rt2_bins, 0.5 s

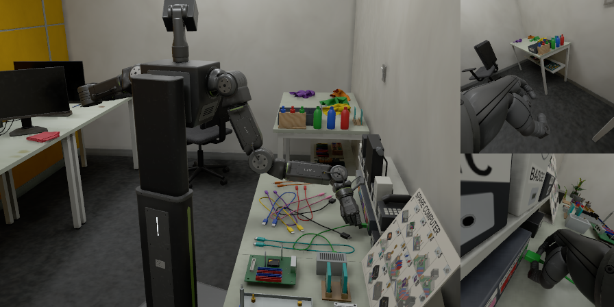R 74 -725 21, 7 -40 -91, -94 -33 8, 4, tips 15 28 91, 15 51 93, 5 38 53, -8 35 47, -18 35 42. L 423 301 262, 4 -50 -87, -100 -9 0, 20, tips 14 -17 91, 14 -62 91, 5 -36 62, -8 -34 55, -18 -33 50. Base. Camera -1482 -1071 812, 83 47 -31, 48 -87 -2

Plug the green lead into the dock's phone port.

0 129 126 129 128 127 128 255 128 128 128 128 128 128 128 128 128 128 128 128 128 128 128 128 129 128 128 128 128 192 128 128 128 128 128 128 128 128 128 128 128 128 128 128 128 128 128 128
